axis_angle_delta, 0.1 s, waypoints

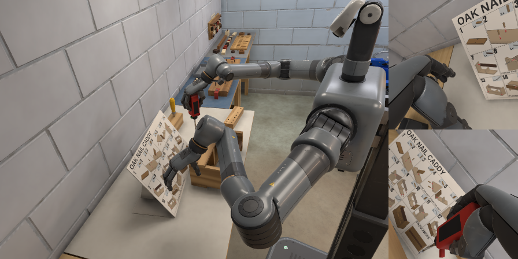R 641 -20 302, 8 6 -99, 74 66 10, 33, tips 0 19 121, 25 64 124, 6 72 125, -14 68 122. L 483 320 230, 0 0 -100, -64 -76 0, 96, tips 16 10 123, 29 -102 125, 6 -104 124, -18 -104 121. Base. Camera 53 839 892, 47 -68 -57, -85 -52 -8

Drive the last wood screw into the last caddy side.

right position: -3.1 6.3 2.3; rotation: 0.01 -0.05 1.00 8.7; gripper: 1.8; thumb: 1.8 5.2 -2.1; index: -0.2 -2.5 -1.2; middle: 0.0 -2.0 -0.8; ring: 0.1 -1.2 -0.3
left position: 0.0 -0.1 0.0; rotation: -0.11 0.54 -0.84 0.3; gripper: 9.6; thumb: 0.0 0.0 0.0; index: 0.0 -0.1 0.0; middle: 0.0 0.0 0.0; ring: 0.0 0.0 0.0
base: 0.0 0.0 0.0
